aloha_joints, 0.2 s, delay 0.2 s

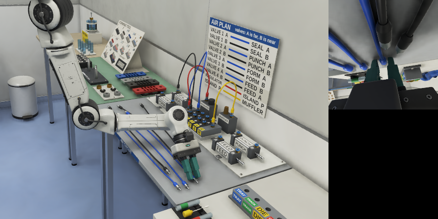R joints 62 9 -23 79 -38 -78 -99, 551 -457 870, -28 -61 -74, 91 -42 0, 20. Torso joints 606. Base. Camera -377 -982 1615, 73 53 -42, 61 -79 5
[1.074, 0.163, -0.405, 1.372, -0.661, -1.369, -1.723, 0.21, 0.606, 0.000, 0.000, 0.000]

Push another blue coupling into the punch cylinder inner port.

[1.074, 0.163, -0.405, 1.372, -0.661, -1.369, -1.723, 0.00, 0.606, 0.000, 0.000, 0.000]
